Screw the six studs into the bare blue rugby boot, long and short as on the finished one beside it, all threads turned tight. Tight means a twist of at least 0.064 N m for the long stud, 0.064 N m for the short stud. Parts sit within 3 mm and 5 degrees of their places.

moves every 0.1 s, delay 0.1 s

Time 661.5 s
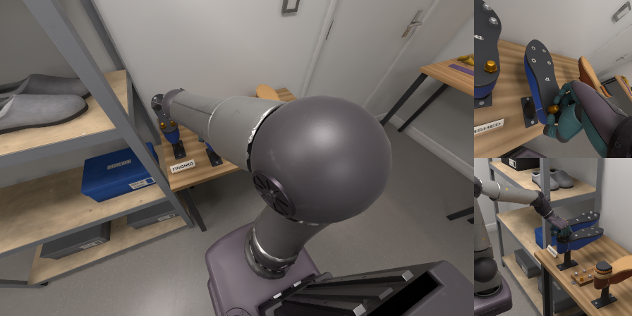C553 R477614361501600500527500596014t518527606i517567608m506544574r490540566l478540557e520528268

R499501501500432501500
R499500501500434501500
R499500501501436501500
R500500501501437501500
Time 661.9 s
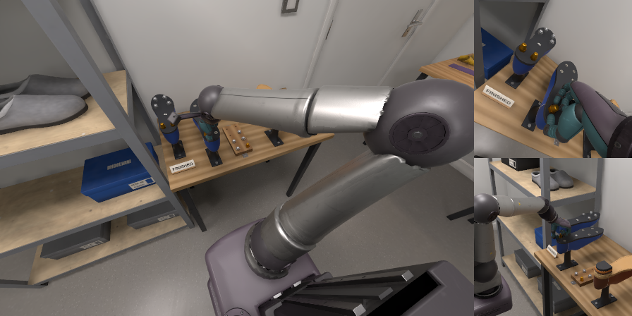C553 R477614361501600499463501593014t518527606i517567608m506544574r490540566l479539560e556534285

R499501501501437500500
R499501501500433500500
R499501501500435500500t500505500i501495500e524592582
R499501500500451501500
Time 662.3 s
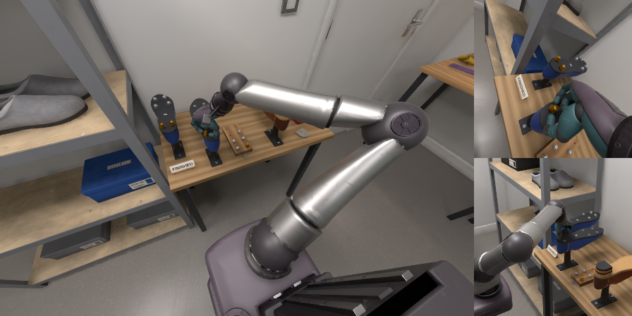C553 R476614361501600500407501538013t518527606i517567608m506544574r490540566l479539560e580559311

R500501499500472501500i501495500
Ri500495500
Rt500501500i499500500
R500500499t500502500
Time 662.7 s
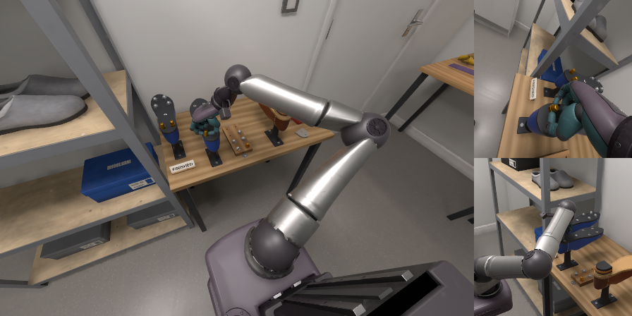C553 R476614361500600500400500506006t518532606i518562608m506544574r490540566l479539560e583576325

R500500500500505500500t500500499i501497498l500500499
R501500499500525500500t500503498i501493497m500500497r500500498l500500498
R501499499500547500500t501506496i502490495r500500497l500500497
R502499498500560500500t501507497m500500497e479417426
